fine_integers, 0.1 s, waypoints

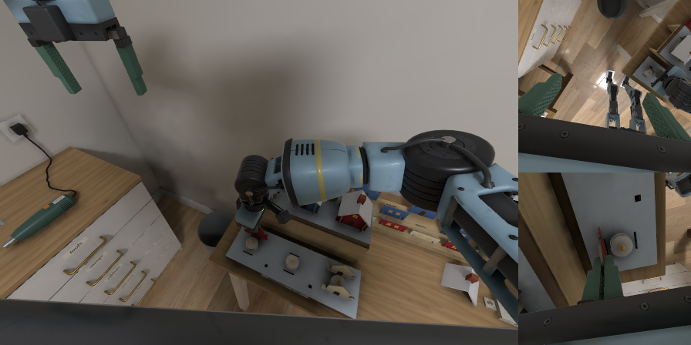R 422 29 886, 0 -1 -100, -92 38 0, 2. L 471 287 1261, 1 0 -100, 0 -100 0, 110. Base. Camera 129 4 1415, 69 3 -72, 5 -100 0
42172,2860,88633,17454,-26058,58,223,47100,28660,126098,31403,10,79,11000,0,0,0

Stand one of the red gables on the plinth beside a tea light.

41973,2845,88632,17543,-26153,-19,24,47116,28742,126132,31414,5,9,11000,48,4,-1
